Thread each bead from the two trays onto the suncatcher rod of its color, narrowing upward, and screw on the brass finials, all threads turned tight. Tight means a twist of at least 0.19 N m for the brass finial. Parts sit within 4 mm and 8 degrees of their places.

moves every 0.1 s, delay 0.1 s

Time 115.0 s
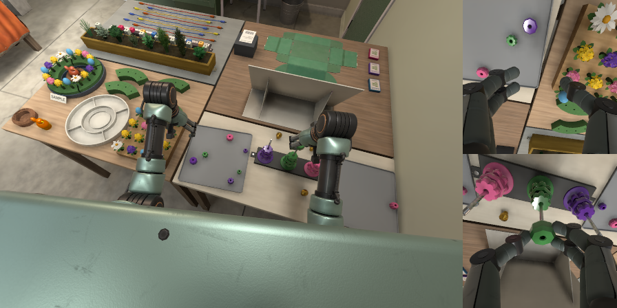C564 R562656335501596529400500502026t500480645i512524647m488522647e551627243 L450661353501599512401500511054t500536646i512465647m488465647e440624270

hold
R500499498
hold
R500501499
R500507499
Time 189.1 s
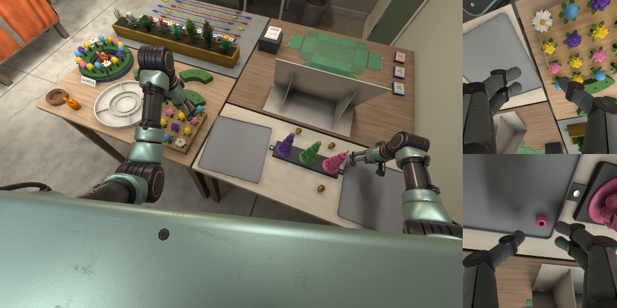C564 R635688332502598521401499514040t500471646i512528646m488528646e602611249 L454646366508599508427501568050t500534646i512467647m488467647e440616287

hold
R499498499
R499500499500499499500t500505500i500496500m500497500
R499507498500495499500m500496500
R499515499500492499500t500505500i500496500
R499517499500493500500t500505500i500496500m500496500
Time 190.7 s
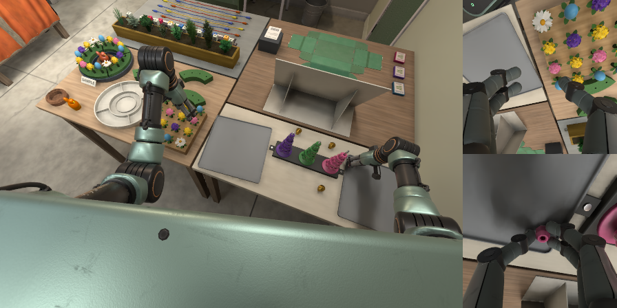C564 R634697332501598521400500504014t500486646i512516647m488517646e599612253 L454646366508599508427501568050t500534646i512467647m488467647e440616287

R499497499t500510497i500494498m500493498
R499492499t500506497i500495498m500495498
R499486499t500505498i500494498m500495499
R496476497
R492466495t500506498
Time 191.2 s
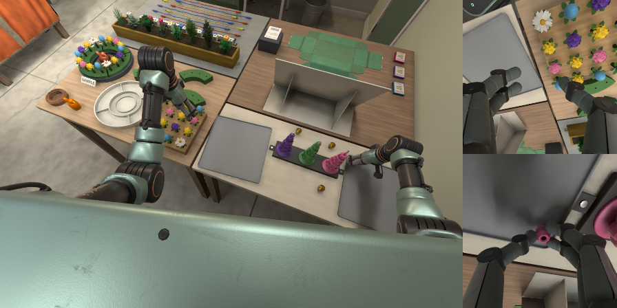C564 R634693332501598521400500504011t500488645i512516646m488516646e600612252 L454646366508599508427501568050t500534646i512467647m488467647e440616287

R488454493
R484447493500501500500t500507497i500494498m500495498
R480443494t500509497i500493498m500494498
R475445496499502501500t500509496i500492497m500493497
R470451498499502501500
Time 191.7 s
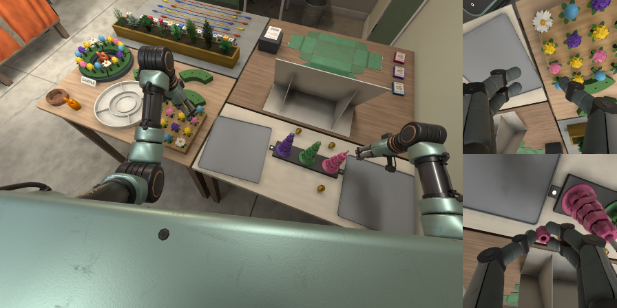C564 R626667329502598521400501506010t500488645i512515646m488516646e607609240 L454646366508599508427501568050t500534646i512467647m488467647e440616287

R466459499500502500500
R465472499500502500500m500493498
R467486500
R476497501500501501500
R485502501
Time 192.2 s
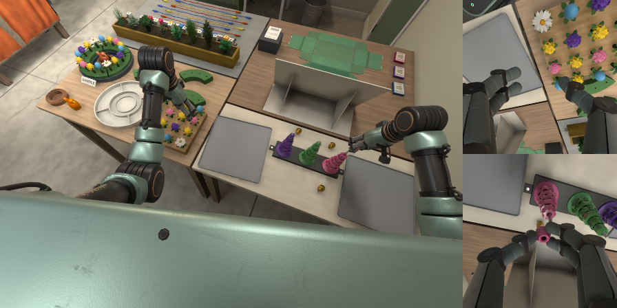C564 R610652329502598520400501509010t500488645i512515646m488516646e606610239 L454646366508599508427501568050t500534646i512467647m488467647e440616287

R493502500
hold
hold
R501501498
R501503498
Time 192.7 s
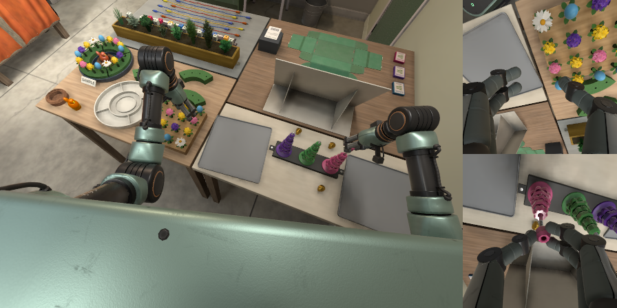C564 R607653330502598520400500509010t500488645i512515646m488516646e603612239 L454646366508599508427501568050t500534646i512467647m488467647e440616287

R501504498
R500505499
R499507499
R499507499
hold
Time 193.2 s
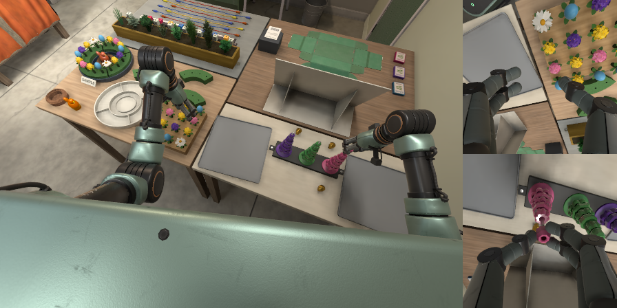C564 R608657329502598520400500509010t500488645i512515646m488516646e602613239 L454646366508599508427501568050t500534646i512467647m488467647e440616287

hold
R499499499
hold
R499500499
R500505499
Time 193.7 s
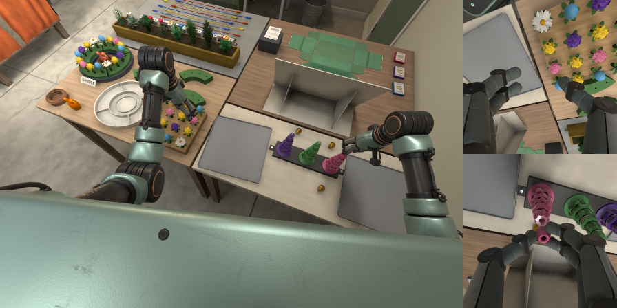C564 R607658329502598520400500509010t500488645i512515646m488516646e602613239 L454646366508599508427501568050t500534646i512467647m488467647e440616287

R500511499
R499513499
R499511498
R499506498
hold
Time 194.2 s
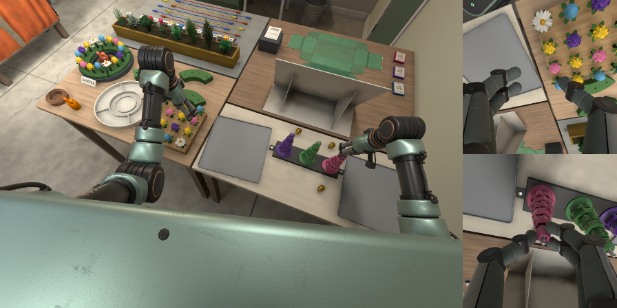C564 R608663329502598520400500509010t500488645i512515646m488516646e600615238 L454646366508599508427501568050t500534646i512467647m488467647e440616287

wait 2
Rt500504499i500496499m500496499
R499500499t500501500i500500501m500499500
Rt500499500i500502500m500502500
Rt500498500i500503500m500503500
R500498499t500497500i500504500m500504500
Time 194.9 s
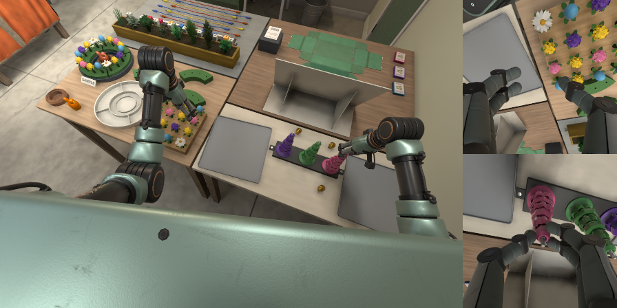C564 R607664329502598520400500509013t500487646i512516647m488516646e599615238 L454646366508599508427501568050t500534646i512467647m488467647e440616287

R499497498t500489500i500508500m500509500
R497498492500499499500t500483500i500514500m500514500
R494501483499496500500i500511500m500510500
R488507472498491500500
R483514465496485500500
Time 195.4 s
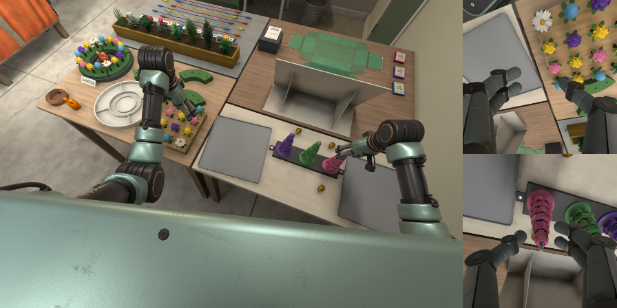C564 R606664326502598520400501507041t500471646i512529647m488529646e600614235 L454646366508599508427501568050t500534646i512467647m488467647e440616287

R481521467494479499500
R481525473493475499500
R482528479492475499500
R483528483492476498500
R485526486494479497500
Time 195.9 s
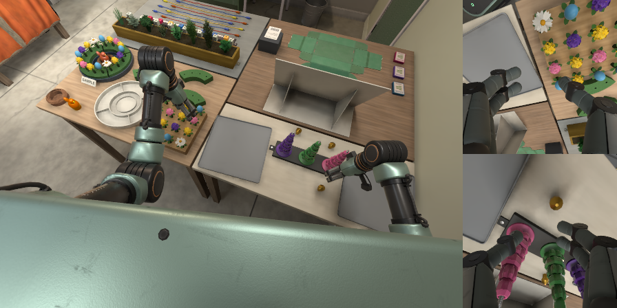C564 R597676311498600509405500469045t500468645i512531647m488531646e595618226 L454646366508599508427501568050t500534646i512467647m488467647e440616287

R488521488496483497500
R491516491497488498500
R494511494498492499500
R497505497
hold
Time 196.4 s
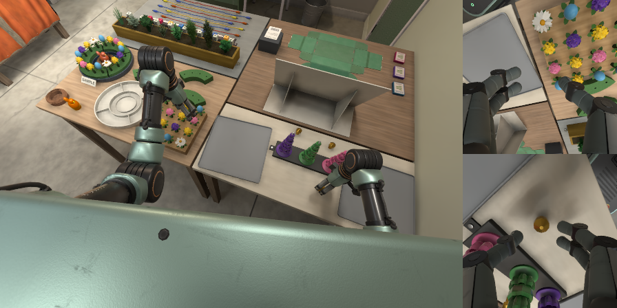C564 R591687306500600500417500444046t500468645i512531647m488531646e584623226 L454646366508599508427501568050t500534646i512467647m488467647e441616287

hold
hold
R500508499t500504500i500496500m500496500
R500517499t500505500i500495500
R500519499t500505500i500495500m500495500
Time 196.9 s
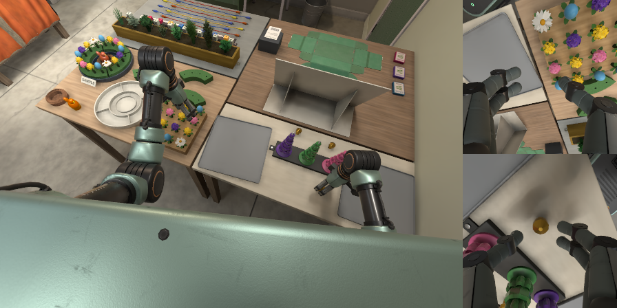C564 R591688305500600500418500443044t500469645i512530647m488530646e583623226 L454646366508599508427501568050t500534646i512467647m488467647e441616287

R500515500t500505500i500495500m500496500
R500509499t500505500i500495500m500496500
R500504499t500505500i500495500m500496500
Rt500505500i500495500m500496500
Rt500505500i500495500m500496500
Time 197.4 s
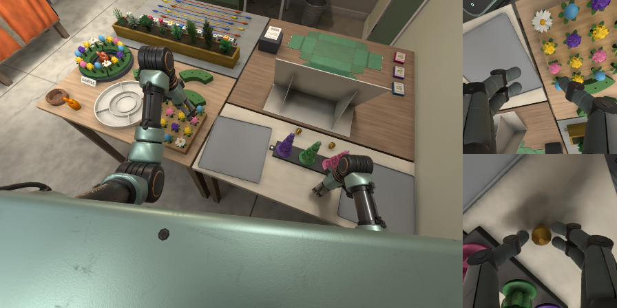C564 R592696305500600500418500443029t500477645i512523647m488523646e581624227 L454646366508599508427501568050t500534646i512467647m488467647e441616287

Rt500505500i500495500m500496500
Rt500505500i500495500m500496500
Rt500499500i500500499m500499500
R499498499t500505498i500496499m500497499
R499493499t500510496i500493497m500494498
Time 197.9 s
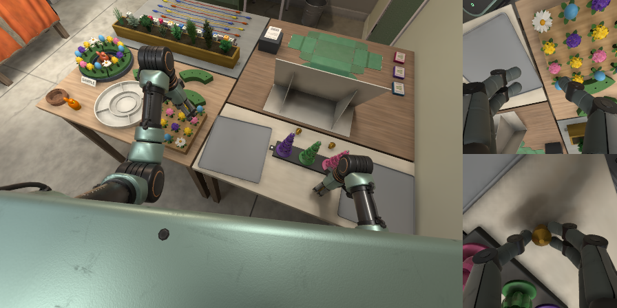C564 R592696305500600500418500443022t500481646i512519647m488520647e581624227 L454646366508599508427501568050t500534646i512467647m488467647e441616287

R500487500500499500500t500514494i500490497m500491497
R502479501500497500500t500513495m500491497
R503471504500494500500i500490497m500490497
R505459508500491500500
R507448513500488500500
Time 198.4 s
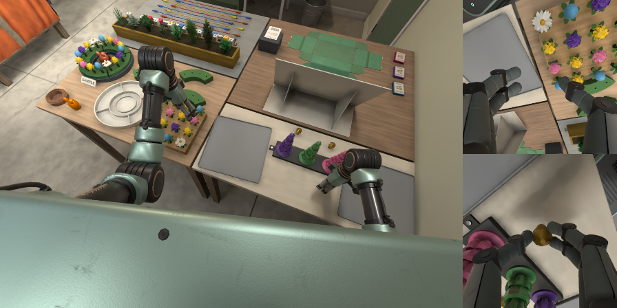C564 R592686307500600500421500438018t500483645i512518646m488519646e584623227 L454646366508599508427501568050t500534646i512467647m488467647e440616287

R510442518500485500500
R513442521499484500500
R516448526499483500500
R518455530500482500500
R519469531500483500500
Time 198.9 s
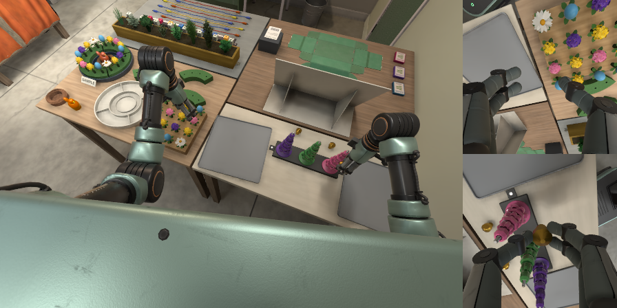C564 R600657319500600500442500418018t500483645i512517646m488519646e596617239 L454646366508599508427501568050t500534646i512467647m488467647e440616287

R517484528500485500500
R512494521500489500500
R507500513501493500500
R503501505
hold
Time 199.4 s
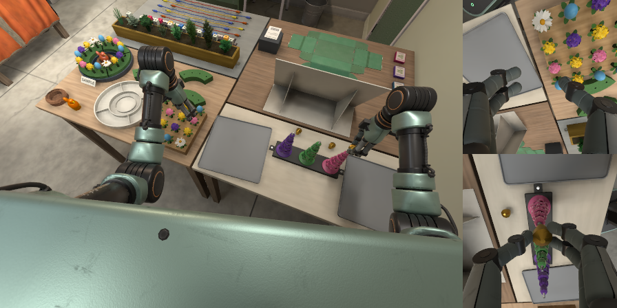C564 R607652330500600500461500408018t500483645i512517646m488519646e597613253 L454646366508599508427501568050t500534646i512467647m488467647e440616287

R499498499500500499500
R499499499
R499499499
hold
R500500499
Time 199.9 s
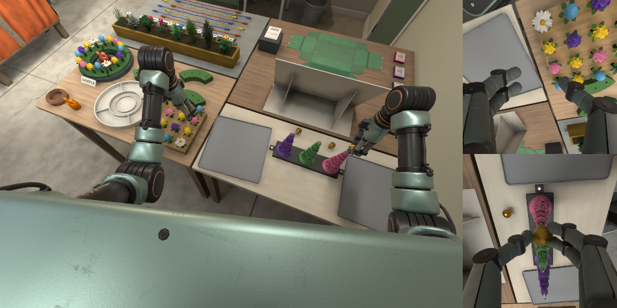C564 R607652330500600500461500408018t500483645i512517646m488519646e597613254 L454646366508599508427501568050t500534646i512467647m488467647e440616287

R500502500
R499504500
R499505499
R499506499
R499505499
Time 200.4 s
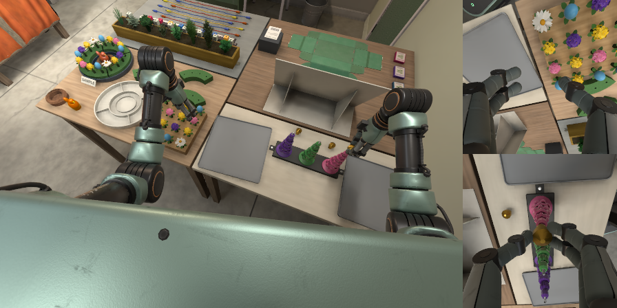C564 R607654331500600500461500408018t500483645i512517646m488519646e596613254 L454646366508599508427501568050t500534646i512467647m488467647e440616287

R499502499
R499500499
R499499499
hold
R499499499500501500500t500514495i500489497m500488496
R499499498500507500500t500515494i500488496m500487495
R499499498501516500500t500516493
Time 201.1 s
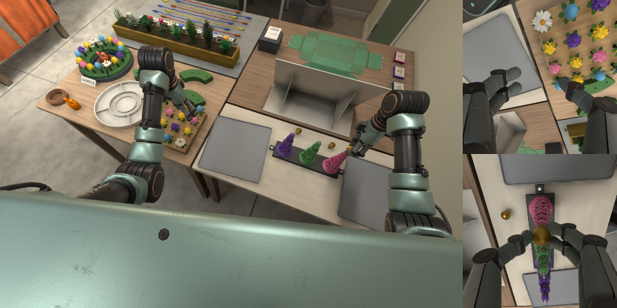C564 R607655331500600500461500408018t500483645i512517646m488519646e595614254 L454646366508599508427501568050t500534646i512467647m488467647e440616287

R499499497501533500500
R499499497500548500500
R499499498500555500500
R499499498500557500500
R499499498500557500500
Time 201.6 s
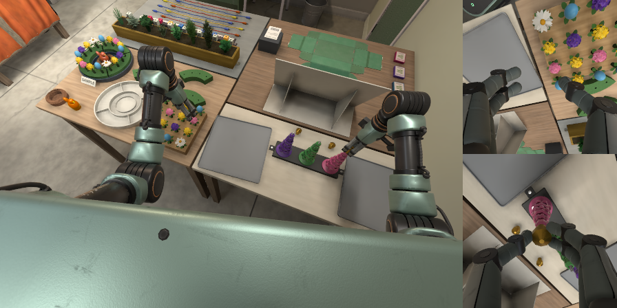C564 R607656330500600500413500452018t500483645i512516646m488518646e596614253 L454646366508599508427501568050t500534646i512467647m488467647e440616287

R499499498500557500500
R499499499500557500500
R499499499500556500500
R499499499500556499500
R499499499500557499500
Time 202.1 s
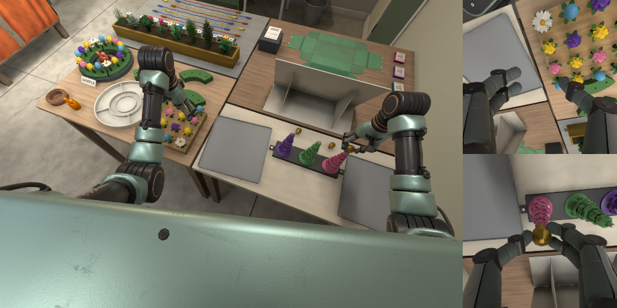C564 R607656330500600500414500551018t500483645i512517646m488518646e596614253 L454646366508599508427501568050t500534646i512467647m488467647e440616287

R499499499500557500500
R500499499501557500500
R500499499500556499500
R500499499500558499500
R500499500500558500500
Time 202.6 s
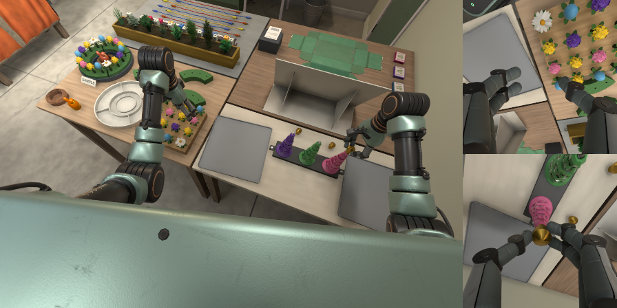C564 R607656330500600500500500600018t500483645i512517646m488518646e596614252 L454646366508599508427501568050t500534646i512467647m488467647e441616287

R500499499500558500500
R501499499500556500500
R501499499500557500500
R501499499500558500500
R501499499500557500500
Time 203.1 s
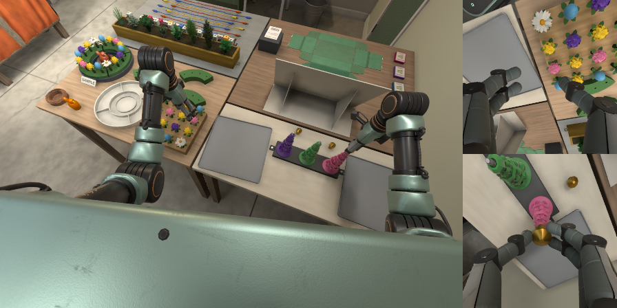C564 R606656330500600500587500549018t500483645i512516646m488518646e596614252 L454646366508599508427501568050t500534646i512467647m488467647e441616287

R501499498500556500500
R501499498499557500500
R501499498499558500500
R501499498500558500500
R500499497500557500500
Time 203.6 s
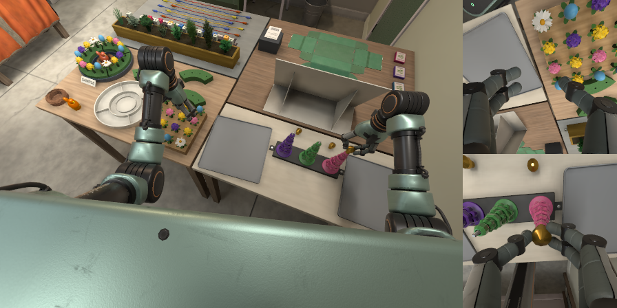C564 R606656330499600500586501449018t500483645i512516646m488518646e596614253 L454646366508599508427501568050t500534646i512467647m488467647e440616286

R500499497500554500500
R500499497499544500500
R500499497499532500500
R499499498500517500500
R499499498500506500500
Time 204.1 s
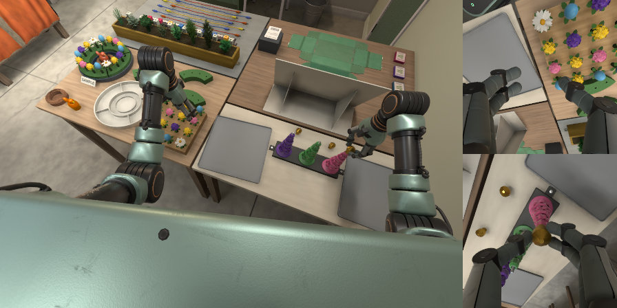C564 R607656330500600500517500402018t500482645i512516646m488518646e596614253 L454646366508599508427501568050t500534646i512467647m488467647e440616286

hold
hold
R499500498500498500500t500513495i500492497m500491497
R498500498500495500500t500504499i500497499m500497499
R498499498500491500500t500499500i500501500m500501500
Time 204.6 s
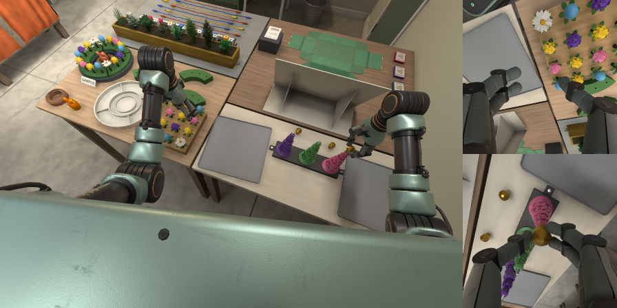C564 R607656330500600500512500401018t500482645i512516646m488518646e596614253 L454646366508599508427501568050t500534646i512467647m488467647e440616287

R498499498500485500500t500498500i500502500m500502500
R498500498500468500500t500497500i500503500m500504500
R498500498500452500500i500503500
R499499498500443500500t500498500m500501500
R499498499500443500500i500503500
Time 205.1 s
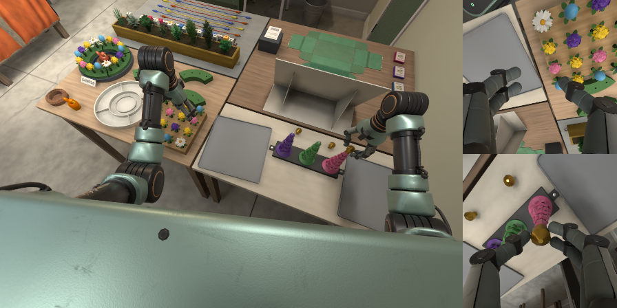C564 R606656330500600500556500417025t500478646i512520646m488522646e595614253 L454646366508599508427501568050t500534646i512467647m488467647e440616287

R499498499500442500500t500498500
R499499498500443500500m500501501
R499499498500442500500
R500499498500443500500
R500499499500442500500
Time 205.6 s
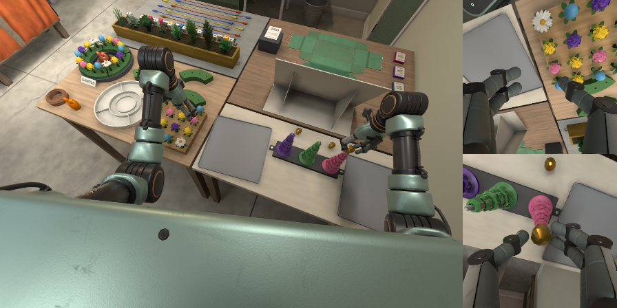C564 R606656330500600499600500508029t500476646i512522646m488523647e595614253 L454646366508599508427501568050t500534646i512467647m488467647e440616287

R500499498500442500500
R499499498500442500500
R500499498500442500500
R500499499500443500500
R500499499500442500500
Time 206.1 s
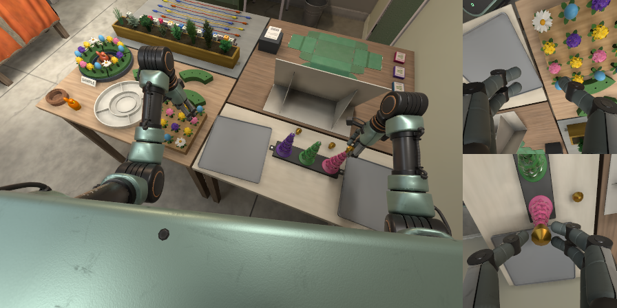C564 R606656330500600500542500591030t500476646i512523646m488523647e595614253 L454646366508599508427501568050t500534646i512467647m488467647e440616287

R500499499500442500500
R500499499500441500500
R500498499500443500500
R500498499500442500500
R500499499500443500500
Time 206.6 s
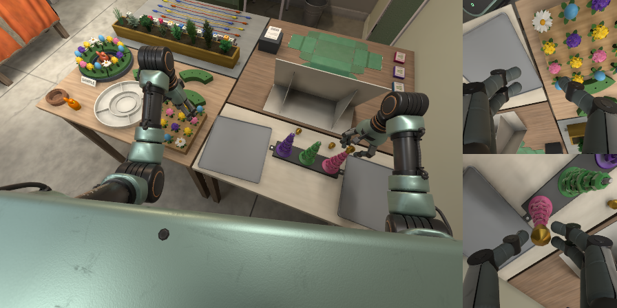C564 R607656330500600500440500580030t500476646i512523646m488523647e596614252 L454646366508599508427501568050t500534646i512467647m488467647e440616287

R500499500500442500500
R500499500500442500500
R499499500500442500500
R499499500500442500500
R499499499500442500500
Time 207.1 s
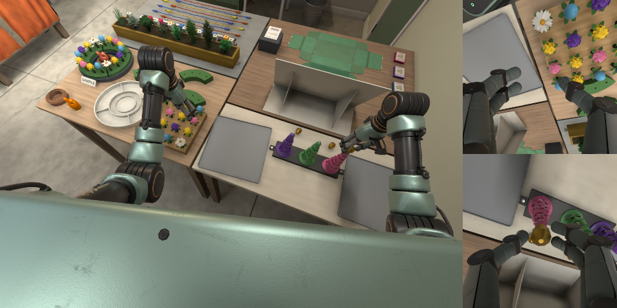C564 R607656330500600500401500487030t500476646i512523646m488523647e596614253 L454646366508599508427501568050t500534646i512467647m488467647e440616287

R499498499500444500500
R499498499500452500500
R499499500501465500500
R499499499501480500500
hold
